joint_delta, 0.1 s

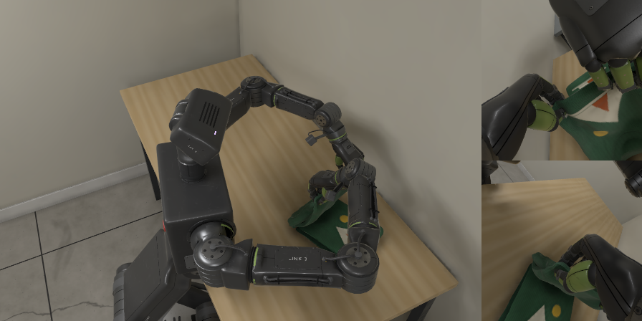R joints 94 22 -91 92 125 -69 -59, 394 29 198, 0 0 -100, -54 84 0, 2, tips 16 44 122, 17 62 125, 4 60 124, -13 56 122, -28 57 109. L joints 85 45 -79 101 89 -60 -2, 505 104 197, 1 -1 -100, -53 85 -1, 0, tips 11 -48 120, 20 -61 126, 3 -62 126, -13 -55 122, -28 -56 109. Torso joints 411. Base. Camera 14 -785 1261, 12 70 -71, 98 -20 -3

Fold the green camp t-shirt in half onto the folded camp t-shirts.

R498502499501498500498498t504534479i503474489m501490496r500499500l500501500 L499496499495499501499500t510469479i500526488m501516493r500501499l500500500 B500500500
